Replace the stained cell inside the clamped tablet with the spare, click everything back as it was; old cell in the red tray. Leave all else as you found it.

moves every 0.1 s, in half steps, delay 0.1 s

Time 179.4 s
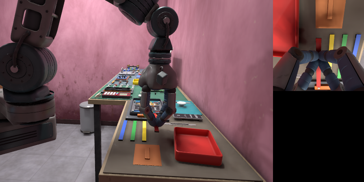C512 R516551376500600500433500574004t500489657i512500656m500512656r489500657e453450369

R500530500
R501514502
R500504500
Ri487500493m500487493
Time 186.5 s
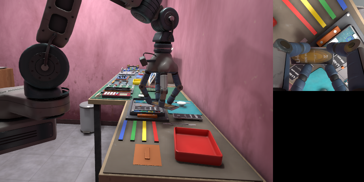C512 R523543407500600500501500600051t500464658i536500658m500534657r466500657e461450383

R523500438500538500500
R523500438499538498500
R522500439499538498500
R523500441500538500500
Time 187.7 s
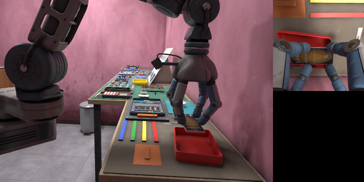C512 R538543367500600500576500565051t500464658i536500658m500534657r466500657e470455370

R507500483500512500500
hold
hold
hold
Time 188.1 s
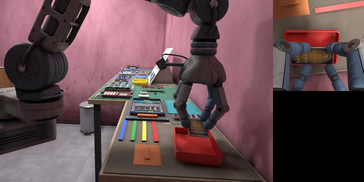C512 R540543363500600500582500557051t500464658i536500658m500534657r466500657e471456369

R499512498
R497528497
R497540497500502500500
R497544500
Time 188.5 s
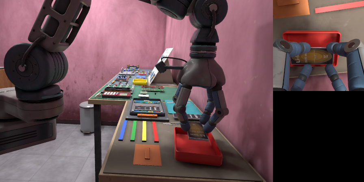C512 R540546362500600500582500557051t500464658i536500658m500534657r466500657e472456368

R498538501
R500530500
R500518500
R500510500
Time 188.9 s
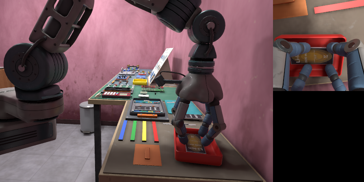C512 R539554362500600500582500557051t500464658i536500658m500534657r466500657e474458368

R500504500
Ri491500497m500494498r506500498
Rt500503499i494500498m500497499r503500499
Rt500499500i500500499m500502500r498500500
Rt500496500i504500499m500506500r494500500
Rt500495500i505500499m500506500r494500500
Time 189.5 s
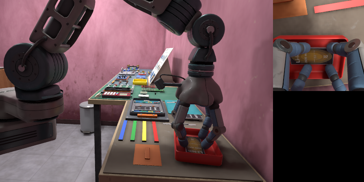C512 R539555362500600500582500557052t500464658i536500658m500535657r465500657e475458368

hold
Rt500499500i502500500
hold
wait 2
R500478500
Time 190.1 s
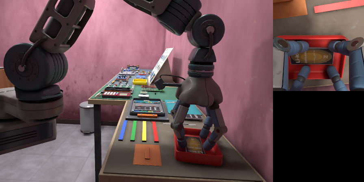C512 R539556362500600500582500557062t500460658i541500657m500540657r460500657e475458368

R500456503
R500442516
R505442533500498500500
R507462560
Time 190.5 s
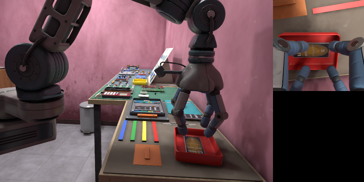C512 R540546364500600500582500557062t500460658i541500657m500540657r460500657e472456369

R510486582500496500500t500499500i501500500m500501500r499500500
R511498596498494501500
R514500602
R514500605500496500500
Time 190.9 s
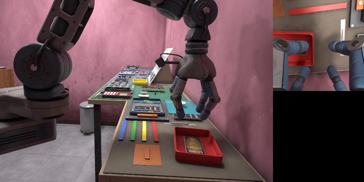C512 R542543382500600499581500559063t500459658i541500657m500541657r459500657e473455377

R512502603502494499500
R511500599503494500500
R512502590501496502500e520512538
R509512566500496500500
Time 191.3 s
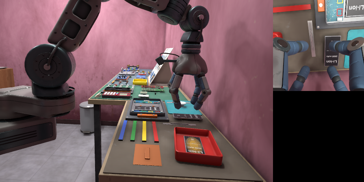C512 R544543404500600500578500562064t500459658i542500657m500541657r459500657e476456388

R504522539
R502516517
R501506507
hold
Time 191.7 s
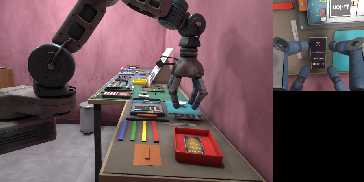C512 R545546412500600500578500563064t500459658i542500657m500541657r459500657e479458392

hold
R497518497
R496534498
R497538500500498500500
R497534500
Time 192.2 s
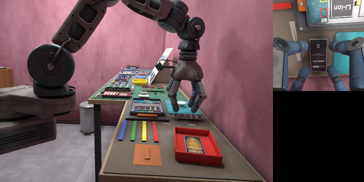C512 R545550412500600500578500563064t500459658i542500657m500541657r459500657e480459392

R499524498
R500512500
hold
hold
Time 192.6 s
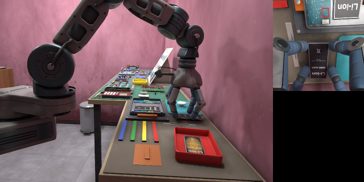C512 R544555411500600500577500564064t500459658i542500657m500541657r459500657e481460393

Rt500506500i495500500m500495500r505500500
hold
Rt500506500m500495500r505500500
Rt500506500i495500500m500495500r505500500
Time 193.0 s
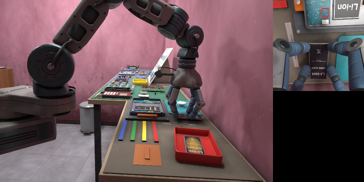C512 R544555412500600500577500564055t500464658i538500657m500537657r463500657e481460393

Rt500506500i495500500m500495500r505500500
Rt500506500i495500500m500495500r505500500
Rt500503499i497500499m500497499r503500499
Rt500506497i493500497m500493497r507500497
hold
hold
Rm500493498r507500498
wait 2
R500480500
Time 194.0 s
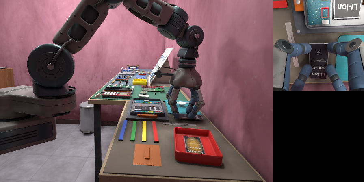C512 R544555412500600500577500564050t500466658i537500657m500535657r465500657e481460393

R497458503
R486444512
R474446522
R455464539500498500500
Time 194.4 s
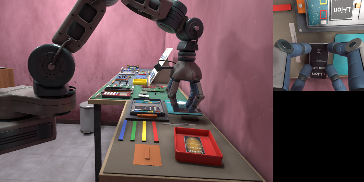C512 R543548413500600500577500564050t500466658i537500657m500535657r465500657e478458393

R438486554
R429496564498498501500
R424500568
R423500567501496502500
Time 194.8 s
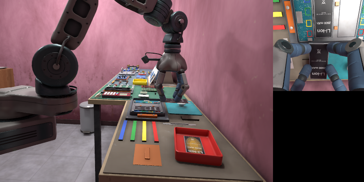C512 R531543423501600500576500565050t500466658i537500657m500535657r465500657e469453395

R424500565e464490507
R430506560e472494508
R439514552500498500500
R462526535
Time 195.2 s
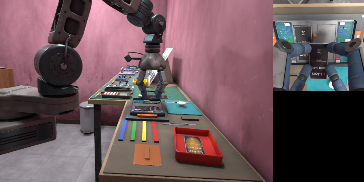C512 R517543435500600500575500566050t500466658i537500657m500535657r465500657e461450398

R483536514
R497526503
hold
hold
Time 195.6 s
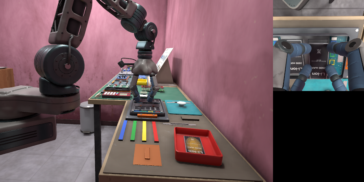C512 R510549441501600500575500567050t500466658i537500657m500535657r465500657e461450400

hold
hold
hold
R499510498500498500500
R497520497500496500500
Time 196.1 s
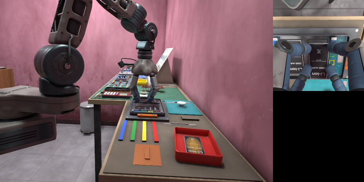C512 R510549441500600500574500567050t500466658i537500657m500535657r465500657e461450400

R497520497
R499514498
hold
R500502500
